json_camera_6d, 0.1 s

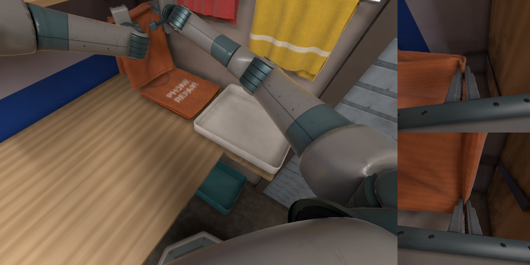R -199 -542 743, -55 -62 57, -6 -64 -76, 6. L -301 -424 652, -46 -66 59, -7 -64 -76, 7. Base. Head -20 52. Camera 1404, 0 -61 -79
{"right": {"position": [-0.199, -0.542, 0.743], "rotation": [-0.833, 0.455, -0.314, -0.064, -0.643, -0.763], "gripper": 0.006}, "left": {"position": [-0.301, -0.424, 0.652], "rotation": [-0.884, 0.395, -0.250, -0.070, -0.640, -0.765], "gripper": 0.007}, "base": [0.000, 0.000, 0.000], "head": [-0.349, 0.908]}

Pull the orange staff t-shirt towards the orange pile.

{"right": {"position": [-0.204, -0.546, 0.746], "rotation": [-0.834, 0.454, -0.314, -0.061, -0.641, -0.765], "gripper": 0.005}, "left": {"position": [-0.307, -0.427, 0.656], "rotation": [-0.884, 0.393, -0.252, -0.063, -0.636, -0.769], "gripper": 0.005}, "base": [0.000, 0.000, 0.000], "head": [-0.350, 0.908]}
